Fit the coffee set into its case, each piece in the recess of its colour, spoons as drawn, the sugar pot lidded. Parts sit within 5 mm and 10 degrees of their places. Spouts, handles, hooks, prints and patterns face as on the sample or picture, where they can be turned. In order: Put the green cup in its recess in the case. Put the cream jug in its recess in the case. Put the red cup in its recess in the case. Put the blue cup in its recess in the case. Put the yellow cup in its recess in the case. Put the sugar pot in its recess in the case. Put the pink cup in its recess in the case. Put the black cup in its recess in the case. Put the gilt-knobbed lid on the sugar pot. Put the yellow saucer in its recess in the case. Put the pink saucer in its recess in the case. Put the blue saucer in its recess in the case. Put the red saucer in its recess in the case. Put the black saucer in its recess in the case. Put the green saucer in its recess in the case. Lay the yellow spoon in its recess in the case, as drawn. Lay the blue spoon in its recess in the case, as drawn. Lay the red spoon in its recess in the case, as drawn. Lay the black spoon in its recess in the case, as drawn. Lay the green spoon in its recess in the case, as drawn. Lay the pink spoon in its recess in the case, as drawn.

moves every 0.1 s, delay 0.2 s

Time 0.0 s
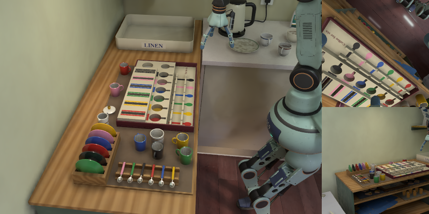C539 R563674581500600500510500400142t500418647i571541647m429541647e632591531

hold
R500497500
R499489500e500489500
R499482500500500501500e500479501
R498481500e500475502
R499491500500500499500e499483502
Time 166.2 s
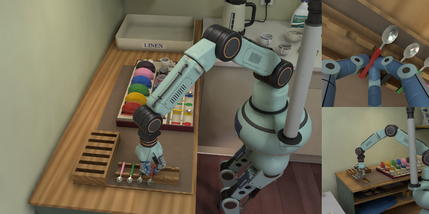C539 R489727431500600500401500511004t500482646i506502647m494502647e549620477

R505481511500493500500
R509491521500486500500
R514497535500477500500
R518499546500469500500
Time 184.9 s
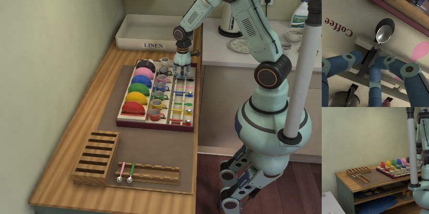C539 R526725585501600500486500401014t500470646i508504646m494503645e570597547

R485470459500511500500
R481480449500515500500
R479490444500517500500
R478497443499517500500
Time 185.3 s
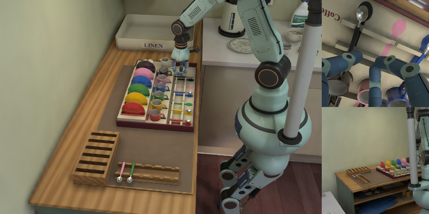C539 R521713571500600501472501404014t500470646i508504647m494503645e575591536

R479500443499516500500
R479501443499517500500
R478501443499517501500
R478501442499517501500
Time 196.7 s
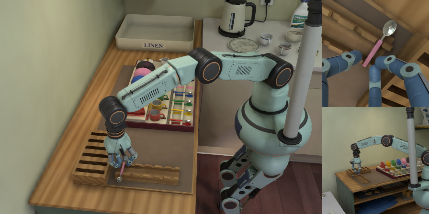C539 R461723434500600501401500510014t500470646i508504647m494503645e536644476

hold
hold
R500506501500501500500t500504501i495498500m502500502
R500511501
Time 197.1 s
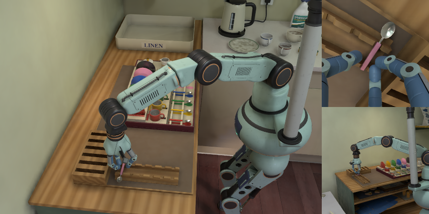C539 R461724434500600500401500510014t500470646i508504647m494503645e536644476

R500511500t500505500i496498499m502499501
R500508500t500506499
R500505500t500506499
Rt500505500m503500499
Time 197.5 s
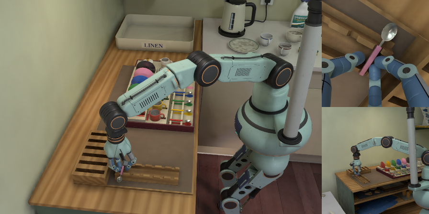C539 R461728434500600501401500511010t500476647i507503648m494502647e535645476

Rt500504500
Rt500505500
Rt500502499i493497497m506498497
Rt500505497i489495494m510495494
R499499500t500507496i486493491m514493492
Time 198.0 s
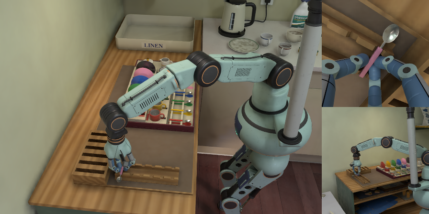C539 R461729435500600500401500511006t500481647i507503648m494502647e535646476

R500494500m513494492
R500488500t500507497i486493491m513494492
R501475501i486494492
R502465504500499500500
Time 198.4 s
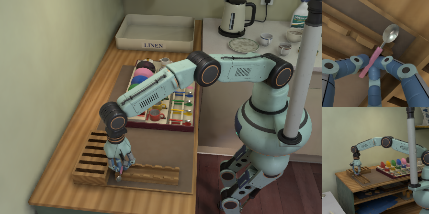C539 R461726435500600500401500511004t500482646i506502647m495501647e535645476

R506467512500496500500
R511475523500492500500
R517486537500488499500
R523495549500484499500
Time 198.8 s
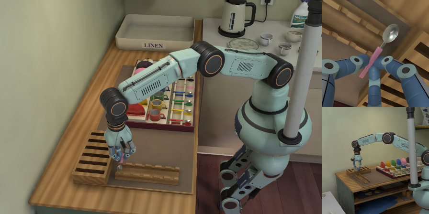C539 R463714438499600500400499507004t500482646i506502647m495501647e537637479

R525500553500482500500
R526500554500482500500
R527500556501481499500
R527500556501481499500
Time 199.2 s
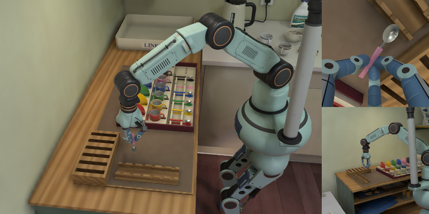C539 R474712462499600499402499479004t500482646i506502647m495501647e547613494

R527501556501481499500
R526500555500481499500
R526500555500481499500
R526500555501481499500
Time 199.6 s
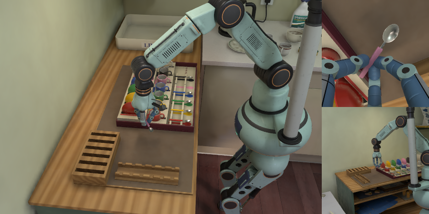C539 R485712486499600499412499452004t500482646i506502647m495501647e556601506

R526500555501482499500
R525500555501482500500
R525500555501481500500
R526500555501481499500
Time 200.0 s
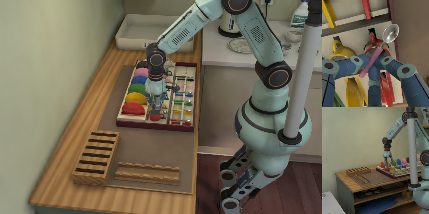C539 R496712511499600499428499430004t500482646i506502647m495501647e565594516

R526500555501481499500
R526500555501481499500
R526500556501481500500
R525500555501481500500
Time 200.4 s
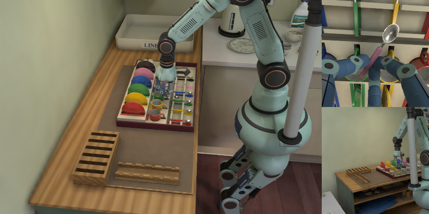C539 R508712535500600499451499413004t500482646i506502647m495501647e572591524

R525503554501482499500
R524508553501482499500
R520519545501485500500
R515528535500488500500
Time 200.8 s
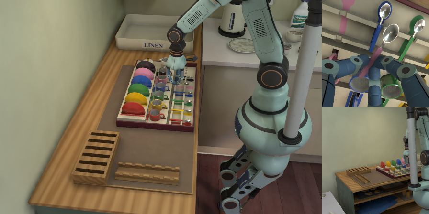C539 R519714558499600499477499403004t500482646i506502647m495501647e576590532

R508526521500493499500
R503517509501497499500
R501508502
hold
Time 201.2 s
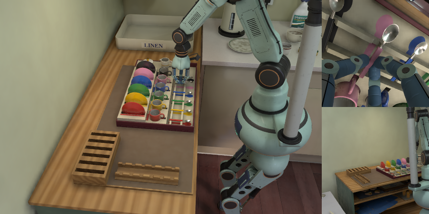C539 R523723568500600499488499401004t500482646i506502647m495501647e571594539

hold
hold
R500501501500499500500
R500503501500498498500
R499505501
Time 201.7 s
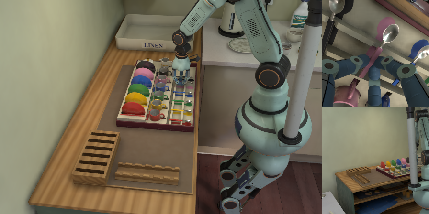C539 R523724569500600499489499401004t500482646i506502647m495501647e570594539

R499505501499500498500
R499504501
R500504500500500500500
R500504499
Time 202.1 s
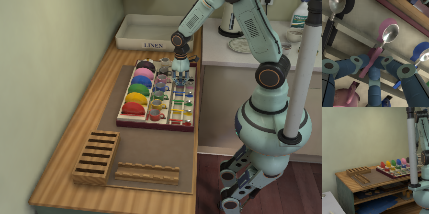C539 R523726569503600499490499401004t500482646i506502647m495501647e568596541

R500504500
R500503500
R500502500
hold
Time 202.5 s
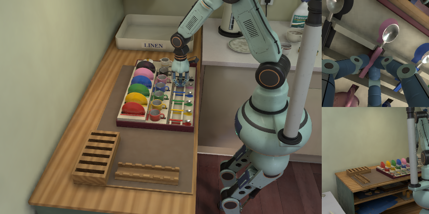C539 R523728569503600499490499400004t500482646i506502647m495501647e567596541

hold
Rt500497499i501503500m499503500
hold
Rt500497499i501502500m499502500
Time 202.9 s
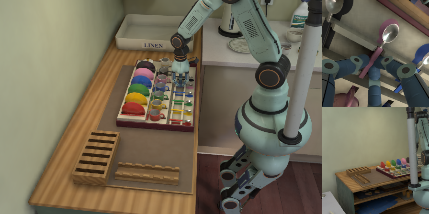C539 R523728569503600499490499400004t500481646i506502647m495501647e567596541

Rt500496499i499501499m500501499
Rt500494501
Rt500494501
Rt500496501
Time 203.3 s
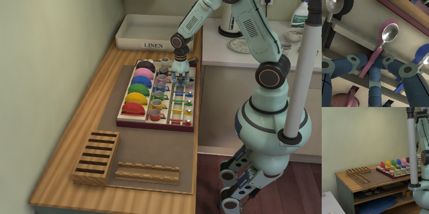C539 R523728569503600499490499400009t500476644i507503647m494502646e567596541

Rt500497501
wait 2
R500499499
R500496499
R500491499
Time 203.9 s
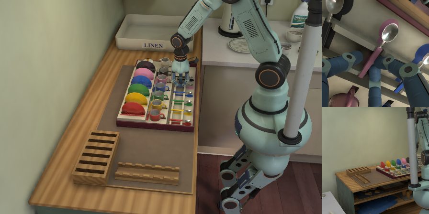C539 R523728569503600499490499400013t500471646i507503647m494502646e567596541

R500486500
R500483500
R500483500
R500489500
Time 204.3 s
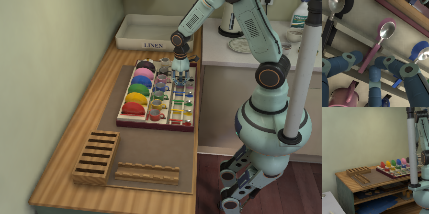C539 R523723569503600499490499400014t500471646i507503647m493503646e571594539

Rt500499500
hold
hold
R501495500i520512500m480513501
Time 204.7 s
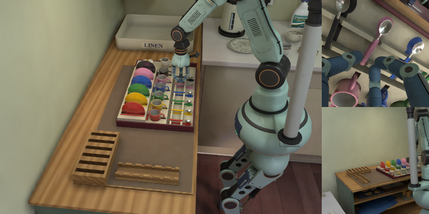C539 R523719569503600499490499400014t500470646i507503647m493503646e572593538

R503487499t500492501i526516500m474516501
R507473499t500492500
R511462499t500494500
R514457498
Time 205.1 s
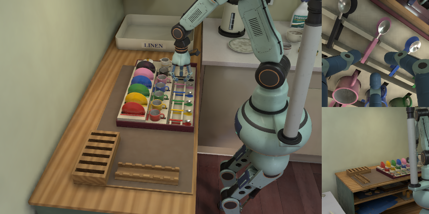C539 R525713568502600499490499400051t500464647i528516647m472516647e577590536

R516455498
R515455498
R512457499
R508470499
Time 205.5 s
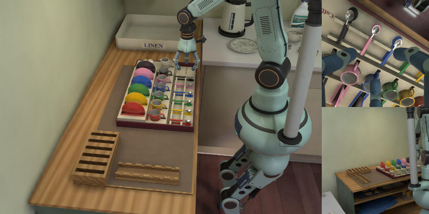C539 R531694568502600499490499400060t500462647i533519647m467519647e591584528

R504482500
R501492500
hold
hold
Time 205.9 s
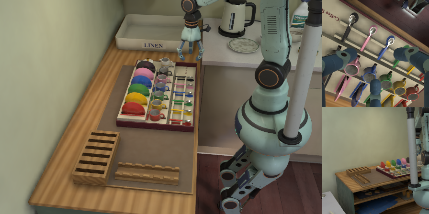C539 R533684567502600499490499400060t500462647i533519647m467519647e596582524

hold
hold
hold
hold
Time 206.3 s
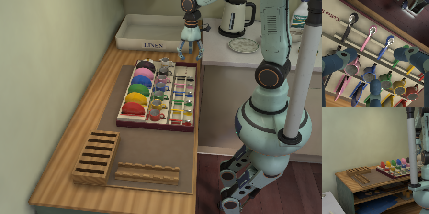C539 R533684567503600499490499400060t500462647i533519647m467519647e596582525

hold
hold
hold
hold
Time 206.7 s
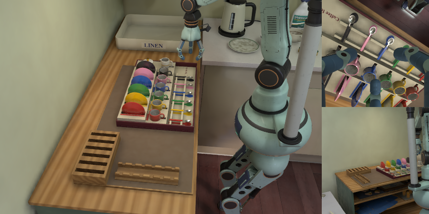C539 R533685567503600499490499400060t500462647i533519647m467519647e596582525

done
